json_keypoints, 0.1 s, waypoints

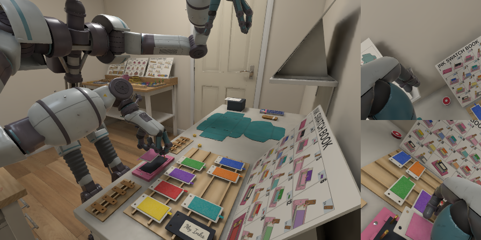R 516 -44 69, 0 -1 -100, 100 8 0, 27, tips 24 25 134, 24 91 136, 8 54 84. L 659 240 495, 0 0 -100, -100 0 0, 119, tips 22 14 152, 30 -130 154, 6 -130 154. Base. Camera 906 -455 412, -51 78 -36, 84 54 -2
{"right": {"points": [515.5, -42.5, 189.1, 492.7, -46.1, 69.0, 539.2, -42.3, 69.1], "thumb": [24.0, 25.5, 133.7], "index": [24.4, 90.7, 136.2], "middle": [8.5, 54.3, 84.3]}, "left": {"points": [659.6, 240.1, 615.4, 589.9, 239.8, 495.5, 728.9, 239.8, 495.3], "thumb": [21.5, 13.6, 151.9], "index": [29.9, -129.7, 153.6], "middle": [5.8, -130.2, 154.5]}, "base": [0.0, 0.0, 0.000]}

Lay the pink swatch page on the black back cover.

{"right": {"points": [505.9, -41.4, 181.7, 488.8, -45.0, 61.9, 520.7, -44.8, 61.6], "thumb": [24.3, 30.2, 132.5], "index": [24.5, 85.8, 134.9], "middle": [8.5, 54.3, 84.2]}, "left": {"points": [659.8, 239.3, 616.3, 590.4, 239.2, 496.3, 729.4, 239.2, 496.3]}, "base": [-0.1, 0.0, 0.000]}
